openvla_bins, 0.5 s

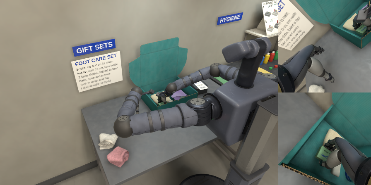R 182 98 1531, 8 86 50, -43 -42 80, 43, tips 15 20 124, 20 78 125, 4 78 125, -12 78 122, -27 76 109. L -27 101 1315, 3 81 58, 28 55 -79, 96, tips 15 13 123, 21 -106 124, 4 -106 125, -13 -107 121, -27 -101 104. Base. Camera 1809, -3 -81 -58

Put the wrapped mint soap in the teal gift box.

128 134 132 128 128 128 76 130 129 128 128 129 129 128 128 128 128 128 128 128 128 128 128 128 128 128 128 128 255 128 128 128 128 128 128 128 128 128 128 128 128 128 128 128 128 128 128
